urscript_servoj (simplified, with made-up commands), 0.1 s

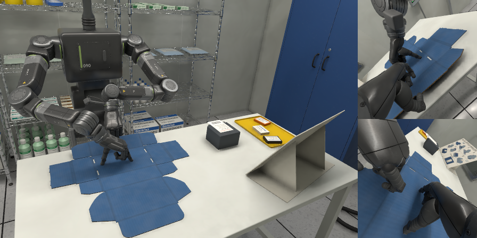R joints 60 21 -66 68 85 -61 -47, 530 -32 13, 2 0 -100, 16 99 0, 71, tips 18 -12 123, 15 104 124, 6 44 74, -10 40 66, -21 39 60. L joints 55 19 -82 113 18 -88 75, 401 -26 30, 6 -2 -100, -98 20 -6, 28, tips 16 -18 107, 16 -78 108, 6 -44 74, -10 -40 66, -21 -39 60. Torso joints 349. Base. Camera 1401 -261 658, -77 45 -45, 47 88 6
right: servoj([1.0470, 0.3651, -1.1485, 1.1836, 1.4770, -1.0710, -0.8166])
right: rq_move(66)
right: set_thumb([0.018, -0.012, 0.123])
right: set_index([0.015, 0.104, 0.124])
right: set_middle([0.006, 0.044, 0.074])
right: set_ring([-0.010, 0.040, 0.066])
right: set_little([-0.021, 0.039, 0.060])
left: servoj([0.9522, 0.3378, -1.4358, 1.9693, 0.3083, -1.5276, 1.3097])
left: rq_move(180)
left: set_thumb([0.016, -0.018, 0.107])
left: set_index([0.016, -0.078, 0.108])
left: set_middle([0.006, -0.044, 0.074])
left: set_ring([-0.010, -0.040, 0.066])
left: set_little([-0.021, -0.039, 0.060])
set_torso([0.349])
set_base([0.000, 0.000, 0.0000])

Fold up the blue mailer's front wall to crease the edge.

right: servoj([1.0242, 0.3656, -1.1528, 1.1757, 1.4809, -1.0627, -0.8234])
right: rq_move(106)
right: set_thumb([0.030, -0.004, 0.125])
right: set_index([0.018, 0.099, 0.126])
left: servoj([0.9775, 0.3330, -1.4081, 1.9428, 0.3342, -1.5230, 1.2875])
left: rq_move(226)
left: set_thumb([0.014, -0.024, 0.102])
left: set_index([0.015, -0.078, 0.108])
left: set_middle([0.006, -0.043, 0.075])
left: set_ring([-0.010, -0.040, 0.067])
left: set_little([-0.021, -0.039, 0.059])
set_base([0.000, 0.000, -0.0001])
